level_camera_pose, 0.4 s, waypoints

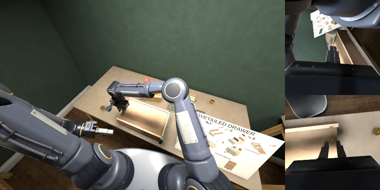R -143 642 378, 0 100 0, -91 0 41, 22. L -164 549 194, 94 34 3, -34 94 -1, 0. Base. Camera 1582, 0 78 63, 100 0 0
R464660344500600500409500541022 L459637299594534503466594499000 B500500500

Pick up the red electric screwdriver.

R476661342
